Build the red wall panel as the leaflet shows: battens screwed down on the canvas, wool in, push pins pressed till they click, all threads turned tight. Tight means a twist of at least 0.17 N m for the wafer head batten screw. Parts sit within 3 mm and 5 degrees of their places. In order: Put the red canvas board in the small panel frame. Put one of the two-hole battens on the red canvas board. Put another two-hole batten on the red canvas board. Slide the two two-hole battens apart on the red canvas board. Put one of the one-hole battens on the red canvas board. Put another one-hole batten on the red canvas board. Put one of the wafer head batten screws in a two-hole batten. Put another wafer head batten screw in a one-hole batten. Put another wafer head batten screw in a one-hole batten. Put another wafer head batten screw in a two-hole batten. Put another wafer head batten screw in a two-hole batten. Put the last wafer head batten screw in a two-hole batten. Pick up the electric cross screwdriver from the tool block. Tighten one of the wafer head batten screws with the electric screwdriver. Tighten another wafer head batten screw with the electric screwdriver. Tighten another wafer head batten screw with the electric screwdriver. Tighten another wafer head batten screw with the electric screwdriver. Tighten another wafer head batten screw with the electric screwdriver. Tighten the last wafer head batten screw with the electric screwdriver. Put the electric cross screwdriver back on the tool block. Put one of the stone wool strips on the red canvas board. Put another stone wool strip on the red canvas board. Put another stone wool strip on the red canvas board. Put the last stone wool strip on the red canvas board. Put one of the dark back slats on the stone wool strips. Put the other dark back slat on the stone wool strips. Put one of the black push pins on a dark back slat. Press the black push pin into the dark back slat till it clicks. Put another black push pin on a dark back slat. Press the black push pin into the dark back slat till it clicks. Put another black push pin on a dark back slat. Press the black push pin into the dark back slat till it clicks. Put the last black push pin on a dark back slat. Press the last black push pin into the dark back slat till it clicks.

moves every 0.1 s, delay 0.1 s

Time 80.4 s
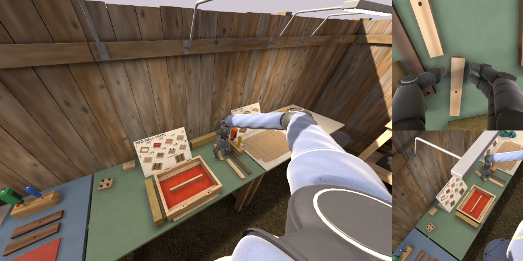C537 R556722448500600499401500483050t500463677i515535678m485535678e618584375

R499512498
R499507498
R499503499
R500501499
hold
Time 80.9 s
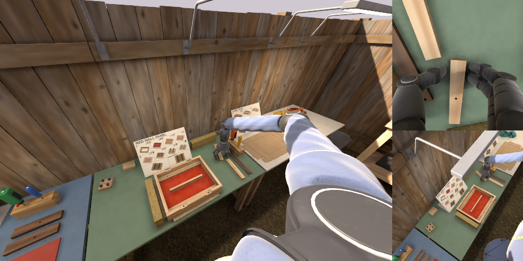C537 R556727448500600500401500483050t500463677i515535678m485535678e617586375

hold
Rt500506500i500495500m500495500
hold
Rt500506500i500495500m500495500
Rt500506500i500495500m500495500
R500499498t500506500i500495500m500495500
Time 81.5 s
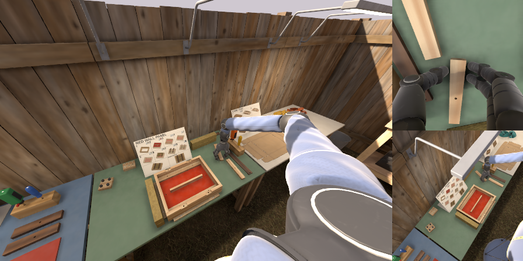C537 R556727448500600500401500483040t500469677i515531678m485531678e617586375

Rt500506500i500495500m500495500
Rt500506500i500495500m500495500
Rt500501500i500495500m500499500
Rt500509497i500494498m500494498
Rt500518493i500488496m500488496
Rt500525490i500483494m500482494
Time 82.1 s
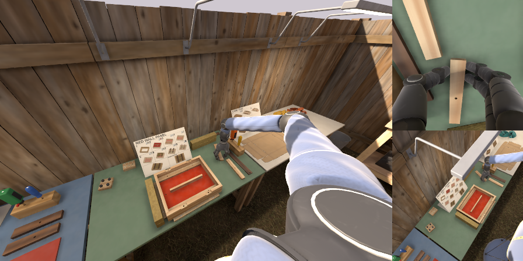C537 R556727448500600500401500483030t500474677i515526678m485526678e617586375

Ri500483494
Ri500482494m500482494
hold
hold
R499491498e499496501
R499481498e501492501
